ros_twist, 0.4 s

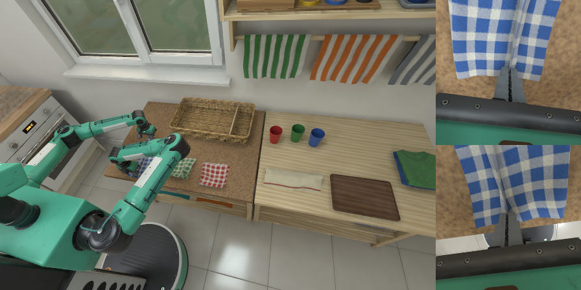R 436 10 23, 0 0 -100, 2 -100 0, 2. L 700 20 23, 0 -1 -100, -2 100 -1, 2. Base. Camera 31 -718 1038, 55 23 -80, 24 -96 -11

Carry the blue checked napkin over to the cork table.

right_twist: {linear: {x: -0.001, y: -0.001, z: -0.018}, angular: {x: 0.00, y: 0.00, z: 0.00}}
right_gripper: {position: 0.003}
left_twist: {linear: {x: -0.001, y: 0.000, z: -0.016}, angular: {x: 0.00, y: 0.00, z: 0.00}}
left_gripper: {position: 0.003}
cmd_vel: {linear: {x: 0.000, y: 0.000}, angular: {z: 0.000}}
